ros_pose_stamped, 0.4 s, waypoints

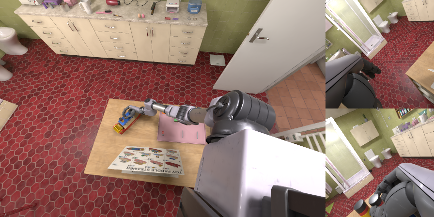R 577 -263 126, 53 75 -39, 83 -56 4, 17, tips 17 30 124, 22 62 125, 5 61 125, -12 43 55, -28 40 51. L 242 294 698, 0 0 -100, -100 0 0, 96, tips 15 12 123, 26 -105 124, 5 -106 125, -16 -106 122, -40 -102 103. Base. Head -69 65. Camera 182 -57 980, 15 -39 -91, -94 -35 0
right_pose: {position: {x: 0.5773, y: -0.2626, z: 0.1257}, orientation: {x: -0.731, y: -0.403, z: -0.494, w: 0.243}}
right_gripper: {position: 0.0165}
right_thumb: {thumb_x: 0.0165, thumb_y: 0.0303, thumb_z: 0.1241}
right_index: {index_x: 0.0218, index_y: 0.0622, index_z: 0.1253}
right_middle: {middle_x: 0.0050, middle_y: 0.0614, middle_z: 0.1246}
right_ring: {ring_x: -0.0118, ring_y: 0.0427, ring_z: 0.0555}
right_little: {little_x: -0.0277, little_y: 0.0400, little_z: 0.0508}
left_pose: {position: {x: 0.2421, y: 0.2935, z: 0.6975}, orientation: {x: -0.707, y: 0.707, z: 0.000, w: 0.000}}
left_gripper: {position: 0.0960}
left_thumb: {thumb_x: 0.0150, thumb_y: 0.0120, thumb_z: 0.1231}
left_index: {index_x: 0.0259, index_y: -0.1054, index_z: 0.1244}
left_middle: {middle_x: 0.0050, middle_y: -0.1062, middle_z: 0.1253}
left_ring: {ring_x: -0.0161, ring_y: -0.1064, ring_z: 0.1217}
left_little: {little_x: -0.0397, little_y: -0.1020, little_z: 0.1032}
base: {forward: 0.0000, left: 0.0000, turn_left: 0.000}
head: {pan: -1.209, tilt: 1.140}

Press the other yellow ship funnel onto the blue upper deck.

right_pose: {position: {x: 0.5749, y: -0.2611, z: 0.1292}, orientation: {x: -0.733, y: -0.401, z: -0.492, w: 0.244}}
right_gripper: {position: 0.0014}
right_thumb: {thumb_x: 0.0195, thumb_y: 0.0622, thumb_z: 0.1101}
right_index: {index_x: 0.0203, index_y: 0.0446, index_z: 0.1188}
right_middle: {middle_x: 0.0050, middle_y: 0.0461, middle_z: 0.1173}
right_ring: {ring_x: -0.0116, ring_y: 0.0424, ring_z: 0.0558}
right_little: {little_x: -0.0275, little_y: 0.0401, little_z: 0.0507}
left_pose: {position: {x: 0.2415, y: 0.2936, z: 0.6977}, orientation: {x: -0.707, y: 0.707, z: 0.000, w: 0.000}}
base: {forward: -0.0001, left: 0.0000, turn_left: 0.000}
head: {pan: -1.207, tilt: 1.140}
